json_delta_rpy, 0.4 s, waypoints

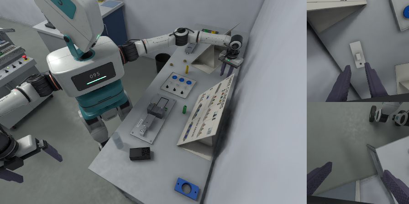R 419 -336 268, 0 0 -100, 0 100 0, 128. L 361 761 128, -2 12 -99, -99 -16 0, 35. Base. Camera 815 -58 872, -55 31 -77, 53 85 -4

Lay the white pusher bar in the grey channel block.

{"right": {"position": {"x": 0.0, "y": -0.1, "z": -0.1}}, "left": {"position": {"x": -3.7, "y": 5.1, "z": -104.8}, "rotation": {"roll": 0.1, "pitch": -0.1, "yaw": 6.6}}}
